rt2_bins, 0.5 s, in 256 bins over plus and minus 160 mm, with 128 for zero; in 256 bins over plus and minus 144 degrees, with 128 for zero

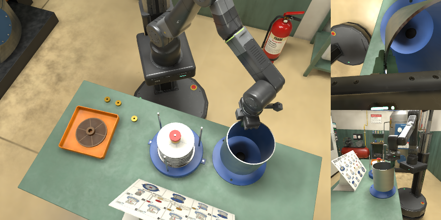R 547 215 194, -4 0 -100, 99 -12 -3, 4. Base. Camera 917 -111 1170, -45 4 -89, 20 98 -6

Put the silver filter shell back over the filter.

0 121 109 238 128 128 128 255 128 128 128
